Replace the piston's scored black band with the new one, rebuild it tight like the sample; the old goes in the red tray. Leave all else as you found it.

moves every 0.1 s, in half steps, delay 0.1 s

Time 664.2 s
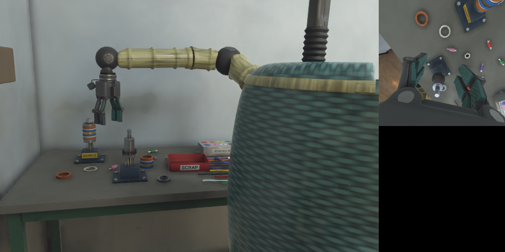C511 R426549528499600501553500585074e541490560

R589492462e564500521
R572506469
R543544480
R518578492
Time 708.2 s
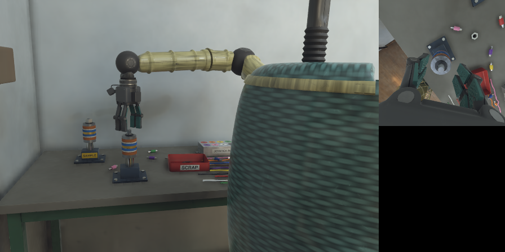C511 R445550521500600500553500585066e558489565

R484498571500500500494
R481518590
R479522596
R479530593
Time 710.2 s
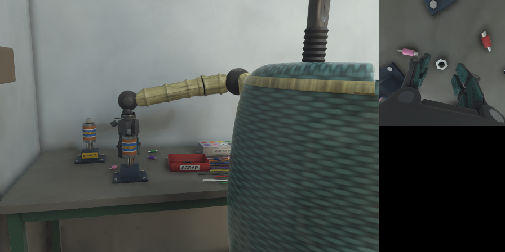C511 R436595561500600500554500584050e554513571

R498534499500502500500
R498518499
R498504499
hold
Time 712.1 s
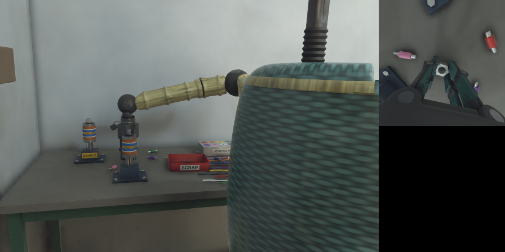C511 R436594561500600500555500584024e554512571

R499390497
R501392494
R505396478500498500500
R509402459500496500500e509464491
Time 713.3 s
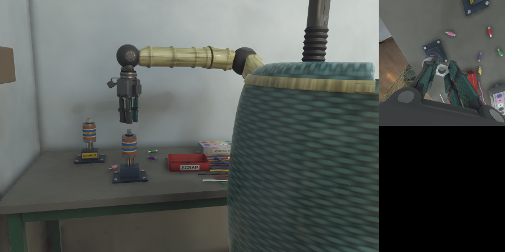C511 R444547526500600501545500589024e558489565

R503518481
R501514494
R501506498
hold
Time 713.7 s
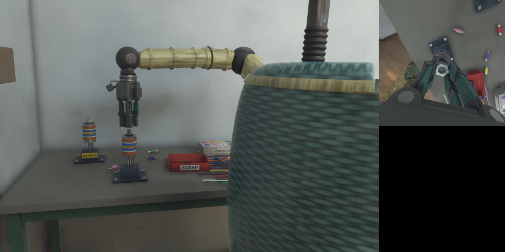C511 R445550520500600500543500590024e557490565

hold
R498504499
R501508498
R501510498
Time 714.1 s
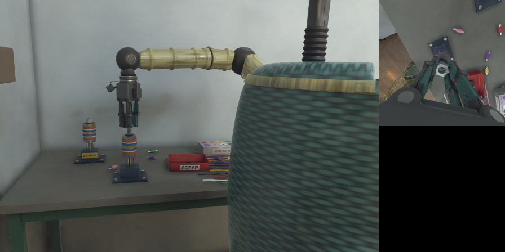C511 R445551520500600500543500590024e557490565

R501510498
R500510500
R500510500
R501510498
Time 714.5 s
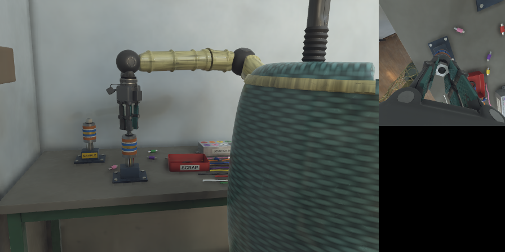C511 R445553520500600500543500590024e557491565

R499510497
R498508499
R500508500
R501500498
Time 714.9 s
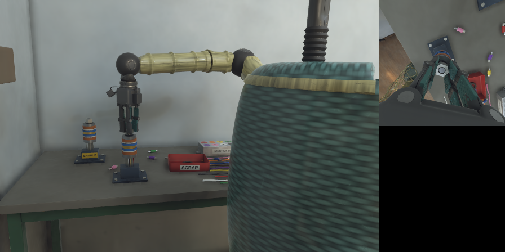C511 R445555520500600500543500590024e557492566

hold
hold
hold
hold
hold
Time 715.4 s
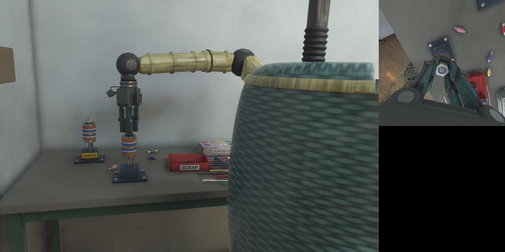C511 R445555520500600500543500590024e557491566

R499500497500542500500
R499500497500586500500
R499500497500600500500
R499500497500600500500
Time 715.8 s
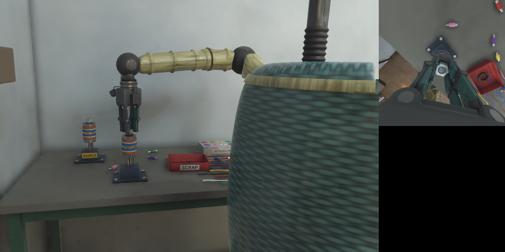C511 R445555520500600500576500565024e557489565

R501500498500600500500
R499500497500600500500
R499500497498602499500
R499500497498602499500e499480490
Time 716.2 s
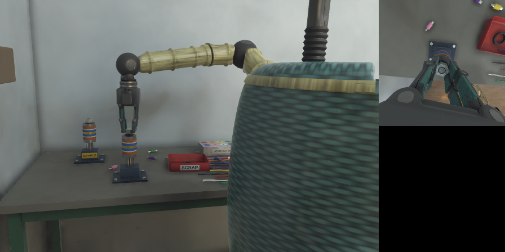C511 R445555520500600500600500493024e558483562

R499500497500600500500
R499500497500600500500
R499500497500602500500
R499500497500602500500
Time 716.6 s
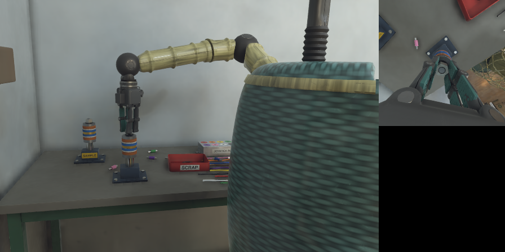C511 R445555520500600500566500425024e558477559

R499500497498600499500
R499500497498600499500
R499500497500600500500
R499500497500602500500
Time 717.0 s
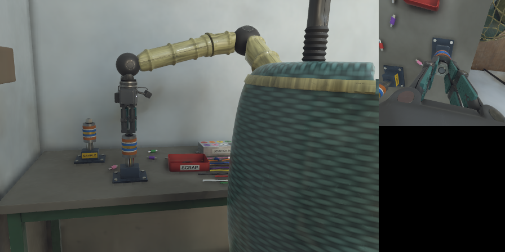C511 R445555520500600500485500401024e557468554

R499500497500602500500
R499500497500600500500
R499500497500600500500
R499500497500602500500
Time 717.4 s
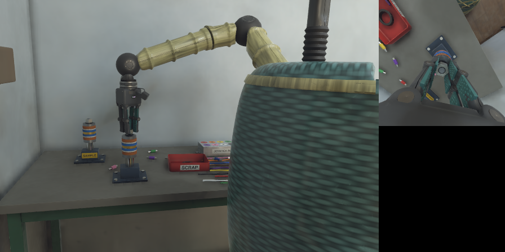C511 R445555520500600500420500440024e556459547

R499500497500602500500
R500500496500600500500
R500500496500600500500
R500500496500598500500
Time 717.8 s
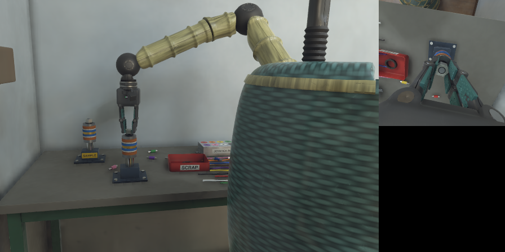C511 R445555520500600500401500514024e555449538

R500500496500582500500
R498500495500562500515
R500500496500534500500
R499500497
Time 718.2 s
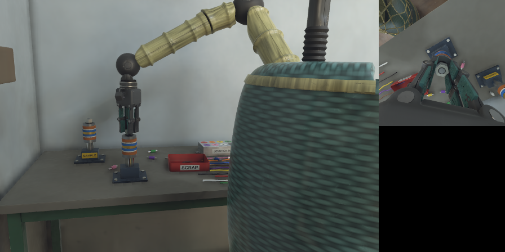C511 R445555520500600500418500557036e553443532

hold
R499500502500492500500
R500500500500454500500
R501498498500412500500
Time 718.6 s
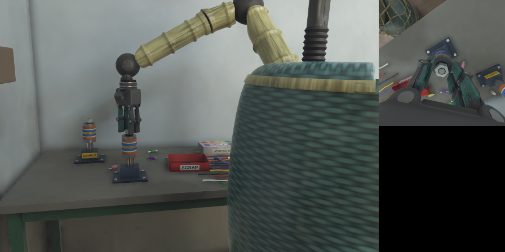C511 R445555520500600501415500552040e552443531

R500500500500394500500
R499500502500392500500
R500500500500392500500
R501500498500392500500
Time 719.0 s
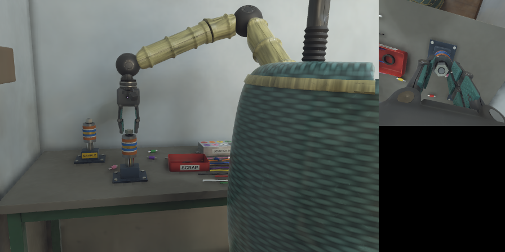C511 R445555520500600500403500475040e555453542

R500500500500390500500
R500500500500392500500
R498500499500394500500
R499500497500396500500
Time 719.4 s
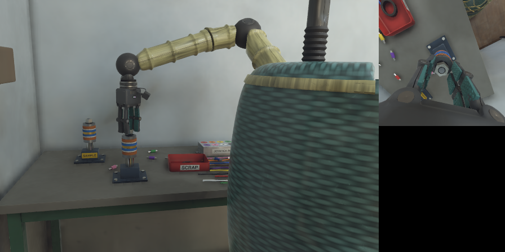C511 R445555520500600500453500412040e557463551

R501500498500398500500
R500502500500398500500
R500500500500396500500
R500500500500396500500
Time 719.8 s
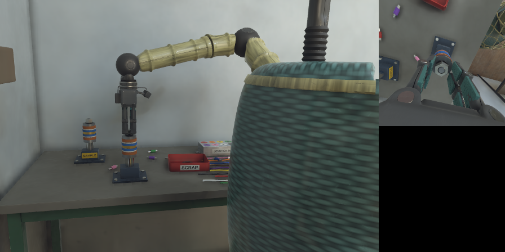C511 R445555520500600500530500405040e558472556

R499500497500396500500
R500500500500396500500
R500500500500398500500
R500500500500398500500
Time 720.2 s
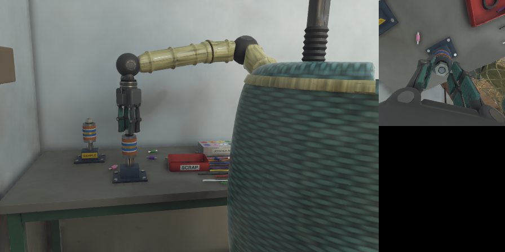C511 R445555520500600500593500464040e558481561

R499500497500396500500e497534514
R501500498500396500500
R500500500500398500500
R500500500500398500500
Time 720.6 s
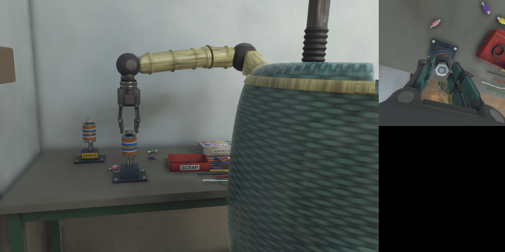C511 R445555520500600500594500533040e558486563

R499500497500396500500
R499500497502396501500
R500498500502402501500
R500500500500420500500
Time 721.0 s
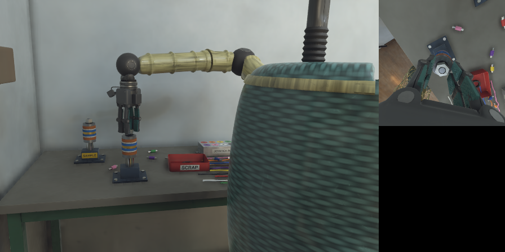C511 R445555520500600500543500590040e557491565

R500500500500444500500
R500500500500472500500
hold
hold
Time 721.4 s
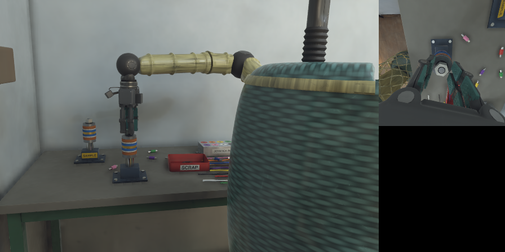C511 R445555520500600500509500600040e557493566

R499500497500500500480
hold
hold
hold
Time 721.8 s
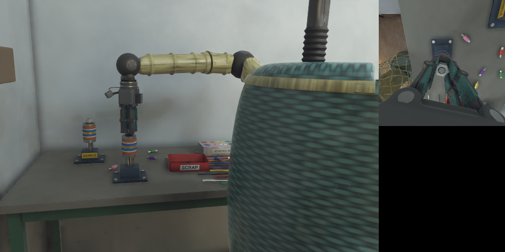C511 R445555520500600500509500600025e557494566

hold
R501498498501500498494
hold
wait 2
R501500498500544500500e498498499
